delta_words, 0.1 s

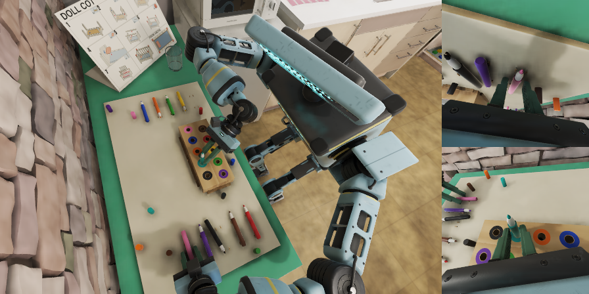R 4 630 308, -58 64 -50, -65 0 76, 18. L -27 692 13, -27 76 59, -91 -1 -41, 29. Base. Camera 719, 8 87 49, 100 -10 0

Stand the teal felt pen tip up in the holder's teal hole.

R tipaway 0 open 15 L up 1 close 29 B500500500
